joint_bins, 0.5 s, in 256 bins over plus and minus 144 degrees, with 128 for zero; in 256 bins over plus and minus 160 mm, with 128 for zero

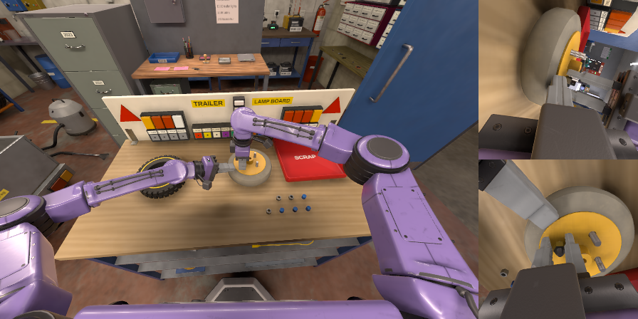R joints 99 15 81 77 -48 -103 6, 545 -20 77, 0 0 -100, 100 -7 0, 22. L joints 79 53 82 109 -51 -13 43, 538 27 67, 37 -85 -36, 14 -33 93, 0. Torso joints 735. Base. Head -1 48. Camera 127 -1 569, 67 -1 -74, -1 -100 0

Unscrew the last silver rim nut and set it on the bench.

130 128 126 128 129 130 139 0 128 128 128 128 128 128 128 0 128 128 128 128 128 128
